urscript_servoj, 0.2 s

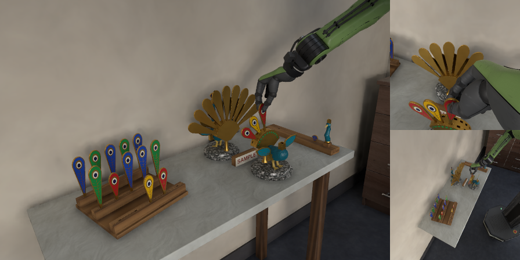R joints -41 63 114 -45 111, 352 -431 1011, 26 17 -95, 65 -76 4, 0, tips 15 39 125, 24 53 126, 6 54 126, -10 37 60. Torso joints 926. Base. Camera 414 531 1317, 15 -92 -37, -99 -14 -6
servoj([-0.7175, 1.1079, 1.9904, -0.7833, 1.9289])
rq_move(255)
set_thumb([0.015, 0.039, 0.125])
set_index([0.024, 0.053, 0.126])
set_middle([0.006, 0.054, 0.126])
set_ring([-0.010, 0.037, 0.060])
set_torso([0.926])
set_base([0.000, 0.000, 0.0000])

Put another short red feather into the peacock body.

servoj([-0.7151, 1.1025, 1.9865, -0.7808, 1.9226])
set_thumb([0.016, 0.050, 0.120])
set_index([0.022, 0.048, 0.123])
set_middle([0.006, 0.049, 0.123])
set_base([0.000, 0.000, -0.0003])
